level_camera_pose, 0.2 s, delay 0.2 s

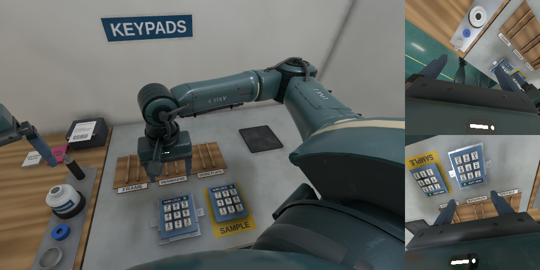R -82 385 278, -1 100 0, -97 -1 -22, 80. L -338 267 188, 0 100 0, 78 0 62, 110. Base. Head -39 42. Camera 540, 0 67 74, 100 0 0
R479596319499600500403499478080 L415567297500600500578500562110 B500500500 E500500

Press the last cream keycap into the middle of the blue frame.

done
